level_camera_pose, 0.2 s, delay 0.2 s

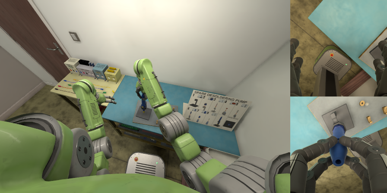R -11 563 400, 0 100 0, 76 1 -65, 2, tips 19 -9 145, 18 9 145, -18 9 146, -18 -10 145. L -296 622 359, 5 98 17, 87 -13 47, 126, tips 18 74 147, 18 -74 147, -18 -74 147, -18 74 147. Base. Camera 855, 0 82 58, 100 0 0
R497641350500600500576501435002t500500500i500500500m500500500r500500500 L426656340505598517587487547126t500500500i500500500m500500500r500500500 B500500500

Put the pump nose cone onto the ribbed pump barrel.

R497641350500600501502501400000t499505498i501494498m501493497r501505498
